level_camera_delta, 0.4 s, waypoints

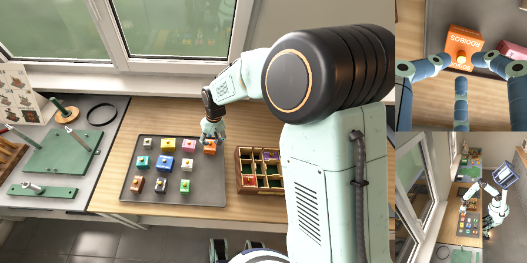R 58 620 402, 0 100 0, -94 0 35, 30, tips 0 -23 147, 20 11 146, -20 12 146. Base. Head 3 54. Camera 709, 0 81 58, 100 0 0

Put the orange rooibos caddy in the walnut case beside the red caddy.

R499522500500501500488t500507500i495497500m505497500
